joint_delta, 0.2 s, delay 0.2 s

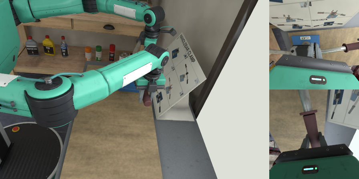R joints 99 19 -98 65 -80 90 127, 728 -114 148, -1 -1 -100, 99 15 -1, 32. L joints 100 17 -89 60 92 -94 29, 756 105 208, 9 0 -100, -25 -97 -3, 5. Torso joints 562. Base. Camera 588 -690 699, 11 75 -65, 99 -4 13

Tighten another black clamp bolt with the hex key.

R499497500497499499499469 L502512496525496513507495 T501
